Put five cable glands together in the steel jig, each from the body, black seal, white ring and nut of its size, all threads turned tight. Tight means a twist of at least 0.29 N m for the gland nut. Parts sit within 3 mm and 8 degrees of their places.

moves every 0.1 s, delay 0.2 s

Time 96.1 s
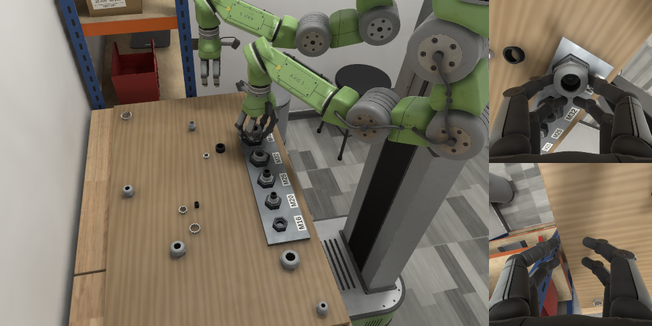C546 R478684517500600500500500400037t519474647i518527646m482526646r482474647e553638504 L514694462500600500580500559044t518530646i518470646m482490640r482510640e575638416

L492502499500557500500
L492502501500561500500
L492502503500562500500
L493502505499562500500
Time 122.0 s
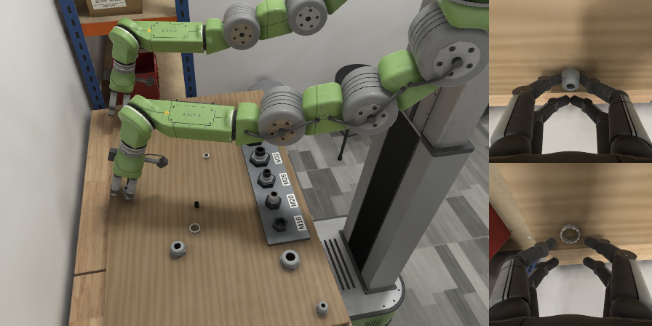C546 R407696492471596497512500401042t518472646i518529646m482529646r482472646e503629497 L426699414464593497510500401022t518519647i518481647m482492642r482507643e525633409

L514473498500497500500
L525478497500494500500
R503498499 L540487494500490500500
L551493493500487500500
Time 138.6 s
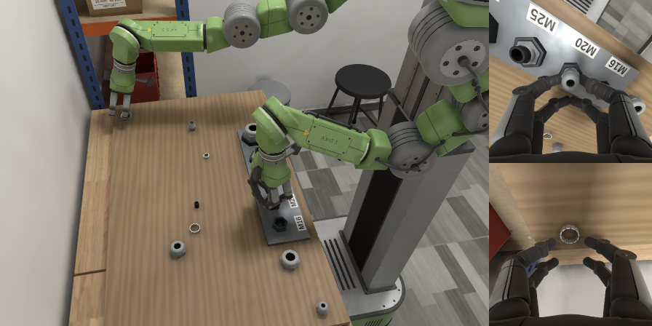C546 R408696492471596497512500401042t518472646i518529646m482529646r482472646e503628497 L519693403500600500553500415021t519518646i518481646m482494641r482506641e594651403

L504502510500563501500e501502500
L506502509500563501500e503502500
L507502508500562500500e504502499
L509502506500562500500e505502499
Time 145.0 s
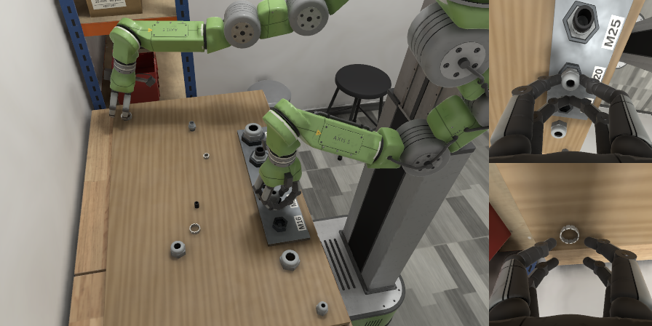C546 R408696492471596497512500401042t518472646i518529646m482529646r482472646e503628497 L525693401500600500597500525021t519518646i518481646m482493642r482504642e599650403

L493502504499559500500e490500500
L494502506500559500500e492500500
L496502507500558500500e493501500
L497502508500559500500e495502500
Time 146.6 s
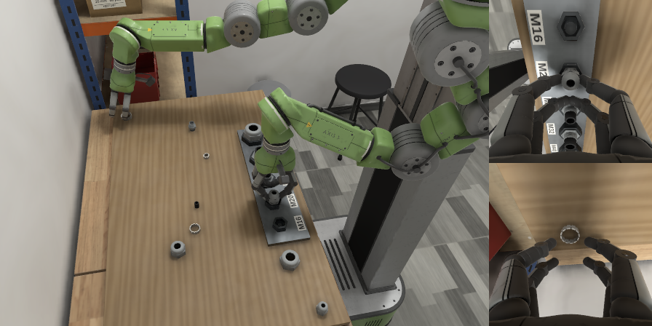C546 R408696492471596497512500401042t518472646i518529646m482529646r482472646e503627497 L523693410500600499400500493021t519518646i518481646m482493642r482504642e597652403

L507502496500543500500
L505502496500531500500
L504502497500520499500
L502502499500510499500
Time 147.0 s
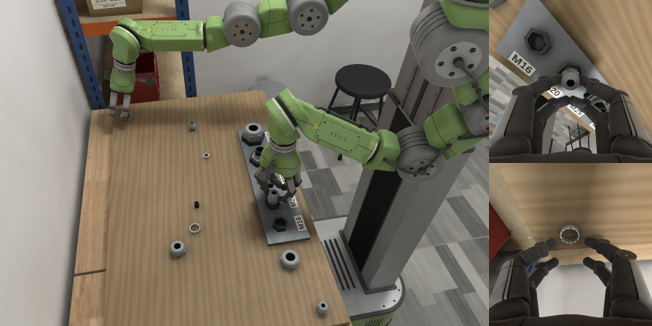C546 R408696492471596497512500401042t518472646i518529646m482529646r482472646e503627497 L526694409499600500420500560021t519518646i518481646m482493642r482504642e600654402

hold
hold
Lt500488496i500517494m500508497r500493497
L501501499t500496499i500506499m500503499r500498499
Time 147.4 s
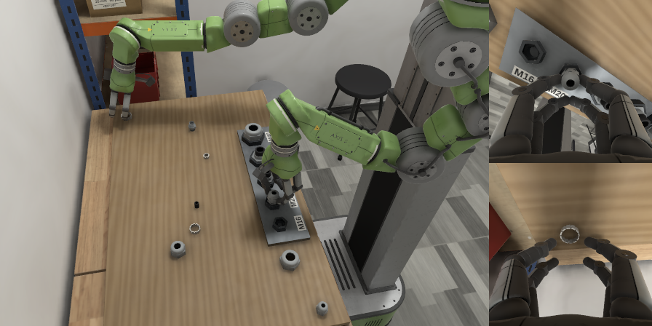C546 R408696492471596497512500401042t518472646i518529646m482529646r482472646e503627497 L527694408500600499433500574021t519518646i518481646m482493642r482504642e600655402

L501500499t500501500i500499500m500499500r500501500
L501500500t500501500i500499500r500501500
L501499500501496500500t500501500i500498500m500498500r500502500
L500498501501490500500t500502500i500498500m500498500r500502500
L499497502500479500500t500505500i500495500m500493501r500508501
L497497503500467500500t500505500m500489503r500513503
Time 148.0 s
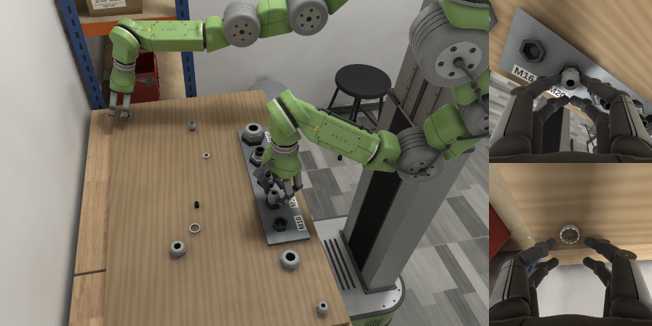C546 R408696492471596497512500401042t518472646i518529646m482529646r482472646e503627497 L526693408500600500430500571026t519520646i518478646m482491643r482507642e600654402

L495498503500455500500t500502500i500498500m500488503r500514503
L493498502500447500500m500491502r500511503
L492499501500443500500m500494501r500507502
L493499499500442500500m500497501
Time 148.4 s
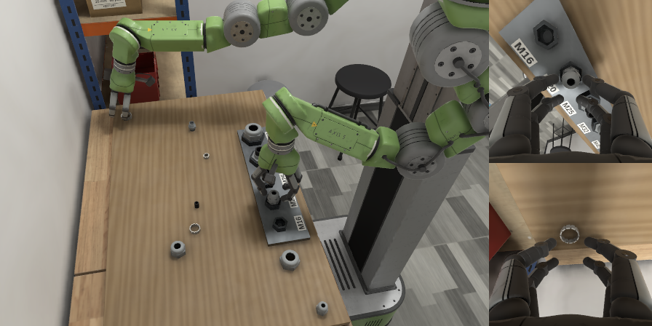C546 R408696492471596497512500401042t518472646i518529646m482529646r482472646e503627497 L525692410500600500404500527034t519525646i518475646m482480645r482519645e599651402

L493499497500442500500m500498501
L494499496500443500500e494492501
L495499494499443500500r500501500e495494501
Re500502500 L495499493499442500500
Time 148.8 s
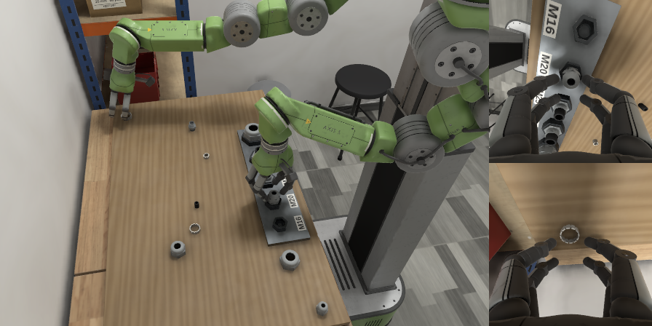C546 R408696492471596497512500401042t518472646i518529646m482529646r482472646e503627497 L521692409501600500415501447034t519524646i518475646m482476646r482524646e597646403

L497499492500442501500
L499500492500442501500e499496500
L501499491500442500500e499500500
L502500491500443500500e499501500
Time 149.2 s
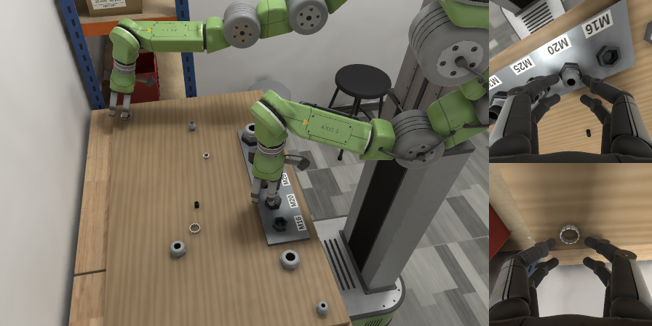C546 R408696492471596497512500401042t518472646i518529646m482529646r482472646e503628497 L519692406500600500483500402034t519524646i518475646m482475647r482525647e595643403

L504500492500443500500e502500500
L506499493500442500500e503502500
L508499494500442500500e505501500
L509500495500442500500e506500500
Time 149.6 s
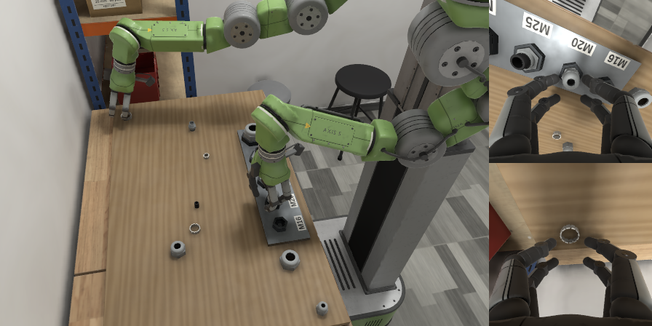C546 R408696492471596497512500401042t518472646i518529646m482529646r482472646e503628497 L520692403500600500561500420034t519524646i518475646m482475647r482525647e596643403

Re499497500 L509500496500442500500e506501500
L510500498500442500500e506502500
L510499500500442500500e507500500
L509500502500442500500e506500500
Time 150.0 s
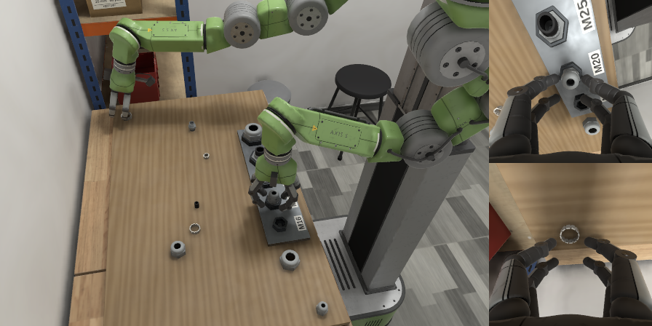C546 R408696492471596497512500401042t518472646i518529646m482529646r482472646e503628497 L523692401500600500600500491034t519524646i518475646m482475647r482525647e599643403

Re499498500 L509501504500442500500e505502499
Re499497500 L508502506500444500500e505503499
L506502506500450500500e503501499
L505502505500458500500t500498500i500502500m500503500r500497500e502500499
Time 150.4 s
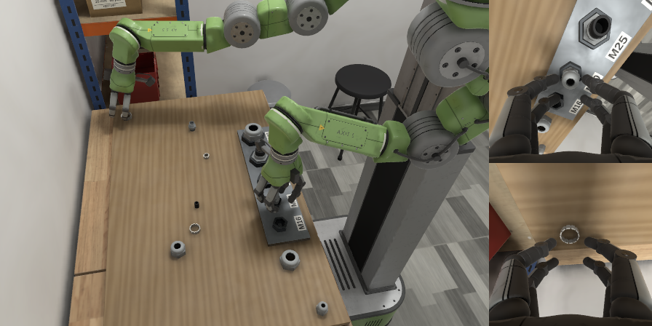C546 R408696492471596497512500401042t518472646i518529646m482529646r482472646e503628497 L526692402500600500574500568034t519524646i518475646m482475647r482525647e602643403

L503501504500470500500t500492500i500508500m500508500r500492500e500499499
L502500503500481500500t500489500i500511500m500512500r500488500e499499500
L501500501500491500500t500490500i500511500m500507500r500490500
L502501500t500497498i500505498m500504498r500496498
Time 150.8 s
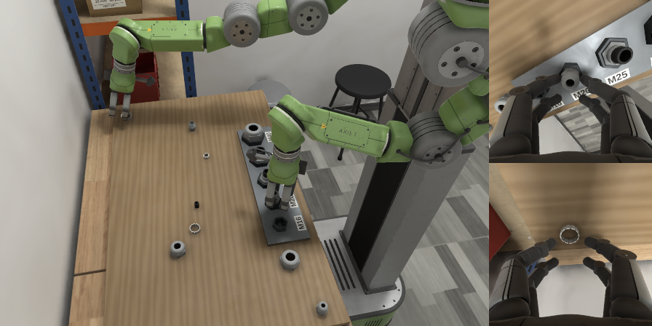C546 R408696492471596497512500401042t518472646i518529646m482529646r482472646e503627497 L528693404500600500529500596025t519520647i518479646m482480647r482521647e604644403

Lt500492496i500514494m500510495r500491495
L501502499500501500500t500486492i500522489m500517491r500484491
L500502499500506500500r500486493
L500502498500512500500t500482493i500523491m500512495r500488495
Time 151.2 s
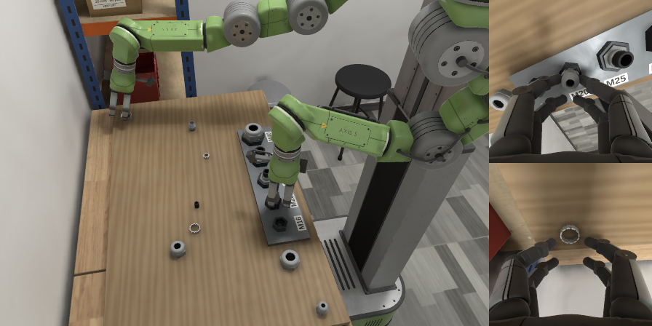C546 R408696492471596497512500401042t518472646i518529646m482529646r482472646e503627497 L528693404500600500524500597022t519519646i518480646m482490644r482510644e604643403

L500502497500524500500m500510496r500490496
L499502495500536500500t500483494
L496502494500549499500
L494502494500557499500
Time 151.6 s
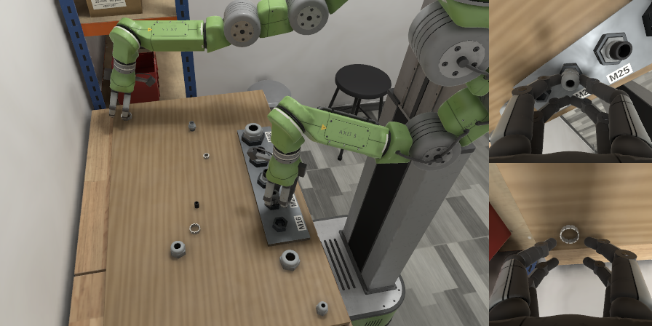C546 R408696492471596497512500401042t518472646i518529646m482529646r482472646e503627497 L527694403499600500546500589021t519518646i518481646m482494642r482506642e604645403

L493502495500561500500
L492502497500562500500
L492502499500562500500
L492502501500562500500
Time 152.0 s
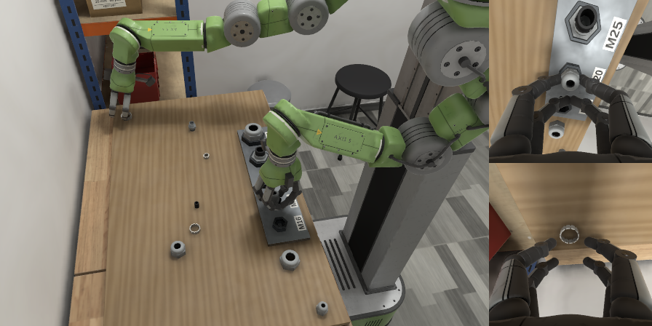C546 R408696492471596497512500401042t518472646i518529646m482529646r482472646e503627497 L525694401499600500596500528021t519518646i518481646m482494642r482506642e601648403

R501501500 L492502503499562500500
R501503500 L493502505499562500500e489505500
R501506500 L494502507500563500500e491502500
R501507500 L496502508500561500500e494501500
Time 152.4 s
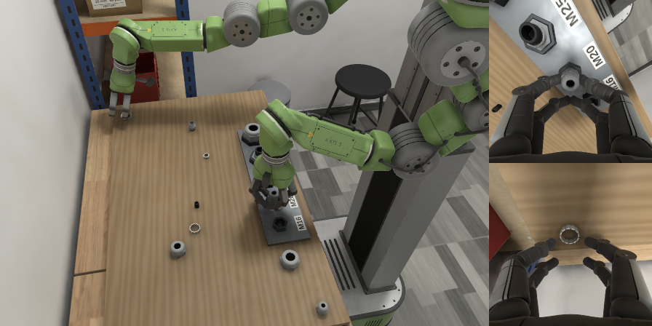C546 R408697492471596497512500401042t518472646i518529646m482529646r482472646e503627497 L521694401500600500583500444021t519518646i518481646m482494642r482506642e596652403

R502507500e498500500 L498502508500554500500e496503500
R501503500500500501500 L500502507500545500500e498502500
R501501500 L501502505500532500500
Re500503500 L502502504500521501500e499501500
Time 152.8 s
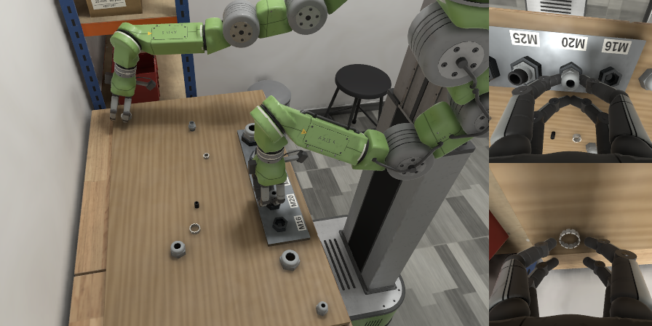C546 R408699492471596497512500401042t518472646i518529646m482529646r482472646e502627497 L519694404500600500525500403021t519518646i518481646m482494642r482506642e593652403

L502502502500511501500
R502499500
hold
hold
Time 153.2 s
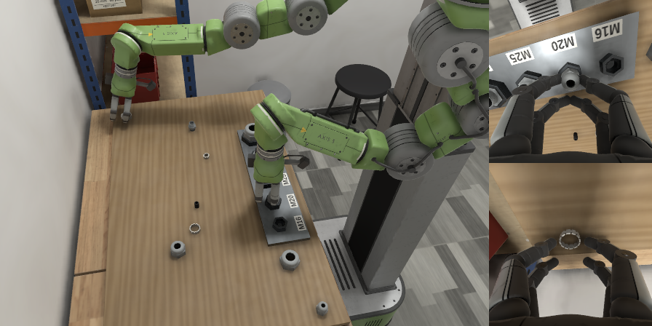C546 R408700492470595497512500401042t518472646i518529646m482529646r482472646e503628497 L519694406500600500491500400021t519518646i518481646m482494642r482506642e593652403

hold
hold
R501499500
R501500500
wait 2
R501499500
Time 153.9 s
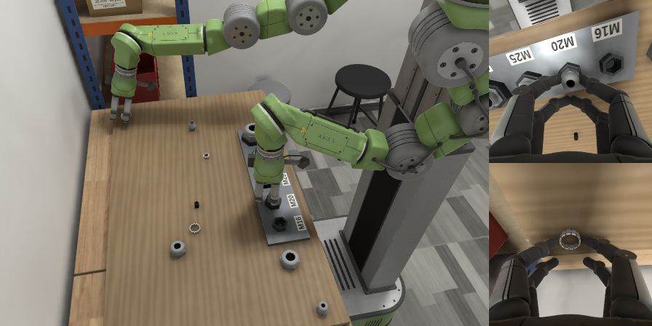C546 R408700492470595497512500401042t518472646i518529646m482529646r482472646e503628497 L519694406500600500491500400021t519518646i518481646m482494642r482506642e593652403

hold
L502503500500501500500t500475488i500535482m500521487r500479487
L502503501500502500500t500467481i500544472m500531478r500470478
L502504501500505500500i500545471r500469478
L502504501500509500500t500466481m500531478
L502504502500513500500
L502505503500517500500
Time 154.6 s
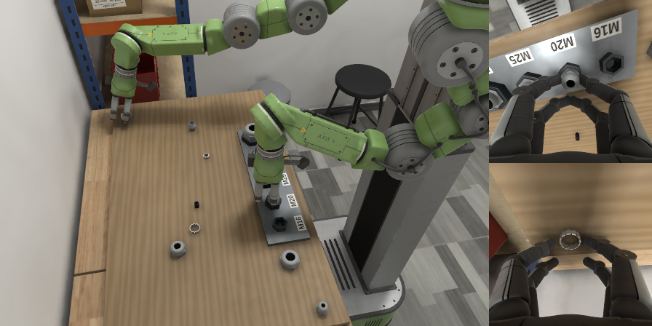C546 R408700492470595497512500401042t518472646i518529646m482529646r482472646e503628497 L519694406500600500488500401020t519517646i518481645m482496641r482505641e593653403

L503505503500519500500
L503505503501520500500
L503505503501520500500
L504505503500520500500
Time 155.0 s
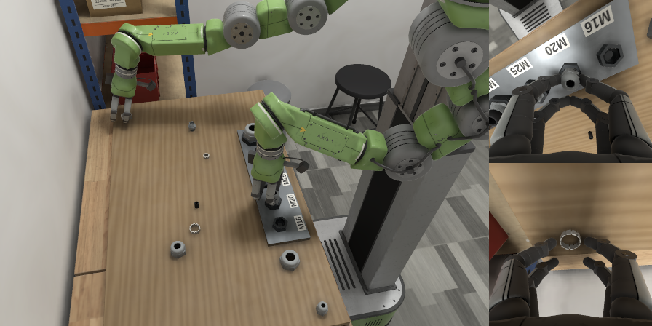C546 R408700492470595497512500401042t518472646i518529646m482529646r482472646e503628497 L519694407500600499466500406020t519517645i518481645m482496641r482505641e593653403

L504505503500520500500e505500500
Re499498500 L504505503501520500500e505498500
L505505502501521500500
L505505502501521500500
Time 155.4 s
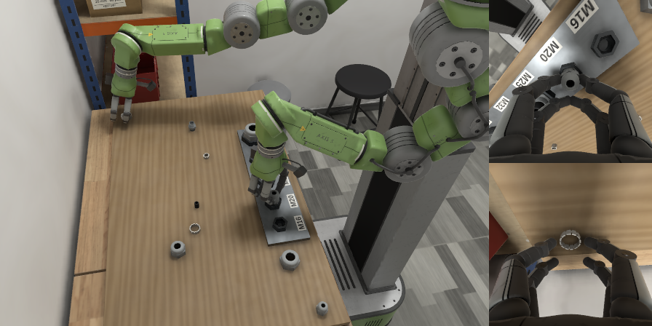C546 R408700492471596497512500401042t518472646i518529646m482529646r482472646e502628497 L519694408500600499442500419020t520517645i518481645m482496641r482505641e593654403

L504505502500518500500
L504505501500513500500
L504505500501509500500
L504505500501508500500e504501500
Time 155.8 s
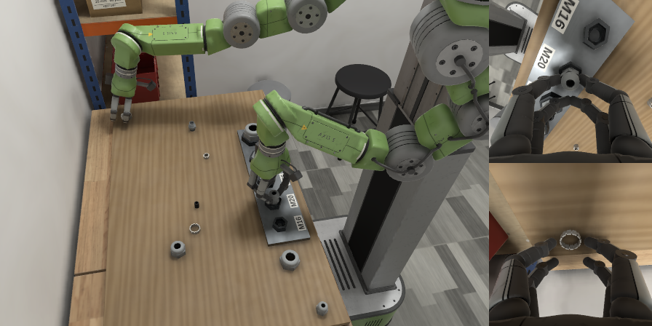C546 R408700492471595497512500401042t518472646i518529646m482529646r482472646e502628497 L520694409500600499423500437020t520517645i518481645m482496641r482505641e594654403

L503505500501508500500e504501500
L503506500500508500500e503502500
L504505500501510500500t498467482i501545472
L505505501501515500500i501545472
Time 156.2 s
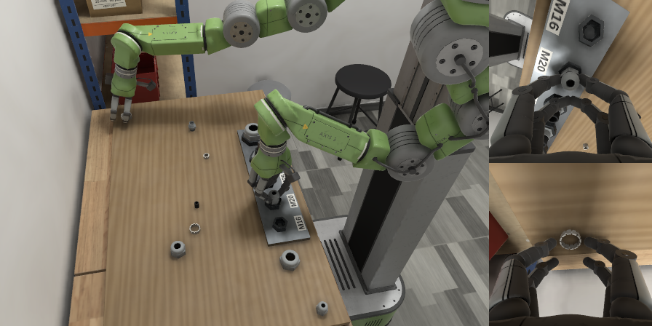C546 R408700492470595497512500401042t518472646i518529646m482529646r482472646e502627497 L521694409500600499416500446020t520517645i518481645m482496641r482505641e594653403

L505506500501517500500i501545471
L504506500501514500500i502545471
L504505500501510499500i502545472
L504505500500508499500i502545472e502500500
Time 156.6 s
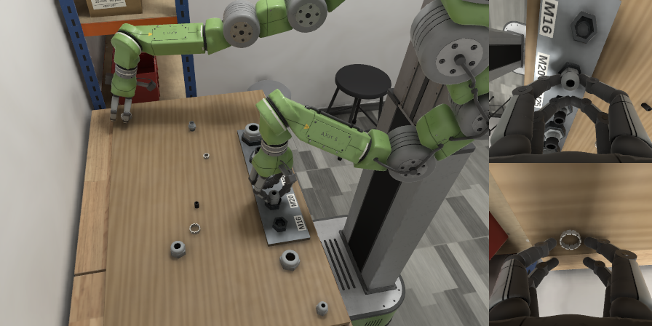C546 R408700492471595497512500401042t518472646i518529646m482529646r482472646e502628497 L521694410500600499408499460020t520517645i518481645m482496641r482505641e595654403

Re499502500 L503506500500508500500i502545471e503499500
L504506500501508500500i502545471
L504505499501508500500i502546472
L503506499501508499500
